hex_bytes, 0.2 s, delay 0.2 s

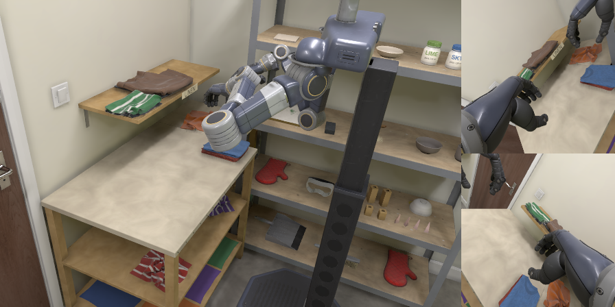R 88 620 1607, -25 97 -1, -97 -25 -2, 40, tips 15 19 124, 21 74 125, 4 74 126, -13 75 122, -28 77 109. L -1 610 1386, -17 97 20, 60 26 -76, 40, tips 15 -19 124, 21 -74 125, 4 -75 125, -13 -75 122, -28 -77 109. Base. Camera 1837, 4 50 86, 100 -7 0

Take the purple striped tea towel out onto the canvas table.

7FB8088068008008009488008008008008008008008008008008008008008008007FC7F880680080080093A8008008008008008008008008008008008008008008005F16AA7FA
